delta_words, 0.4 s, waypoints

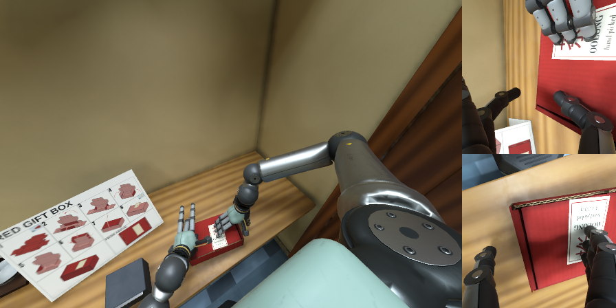R 9 706 323, -22 97 -6, -93 -22 -29, 126, tips 0 -75 145, 23 73 147, 0 73 147, -23 74 146. L -153 667 292, 3 63 78, 23 75 -62, 49, tips 0 31 143, 23 -102 129, 0 -35 147, -23 -101 130. Base. Camera 1550, 0 66 75, 100 0 0

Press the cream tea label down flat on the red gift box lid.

R down 9 near 1 ccw 1 tipright 1t500501500i500499500m500498501r500497502 L left 1 down 7 away 1 tipaway 0 open 24t500525502i500501501m500500500r500498498 B500500500
